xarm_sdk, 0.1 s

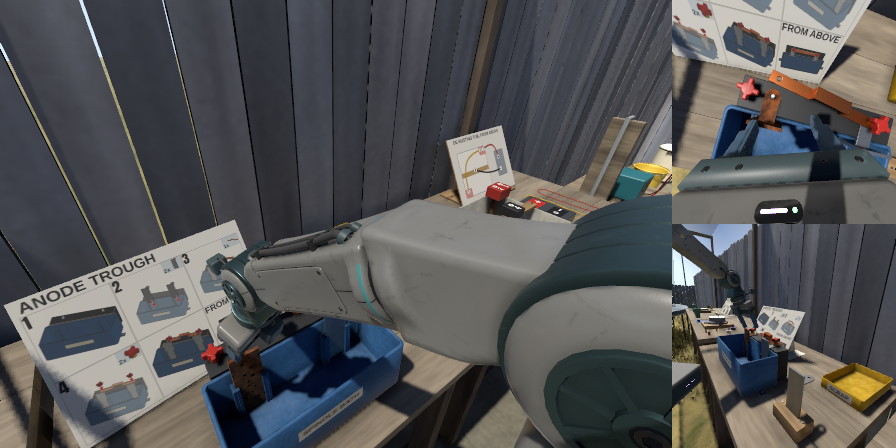R 371 328 188, 30 25 -92, 85 -51 14, 74. Base. Camera 13 156 657, 84 6 -53, 7 -100 0
arm.set_servo_cartesian([371.1, 327.8, 187.6, 171.1, -21.2, 62.4])
arm.set_gripper_position(575)
base.move(0.0, 0.0, 0.0)

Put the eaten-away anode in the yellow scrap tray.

arm.set_servo_cartesian([343.2, 332.9, 186.6, 177.4, -29.8, 44.2])
base.move(-0.1, 0.0, 0.0)
